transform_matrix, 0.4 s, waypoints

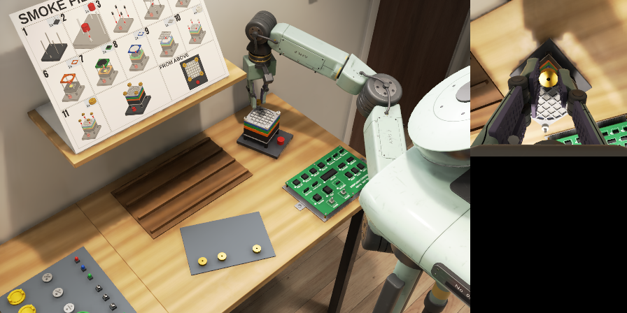R 812 -114 123, 0 0 -100, -36 -93 0, 21. Base. Camera -129 732 1164, 54 -44 -71, -62 -78 1
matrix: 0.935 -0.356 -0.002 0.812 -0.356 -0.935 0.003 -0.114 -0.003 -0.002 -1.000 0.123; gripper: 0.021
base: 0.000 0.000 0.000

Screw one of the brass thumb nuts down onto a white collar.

matrix: 0.337 -0.942 0.001 0.812 -0.942 -0.337 0.004 -0.114 -0.003 -0.002 -1.000 0.123; gripper: 0.013
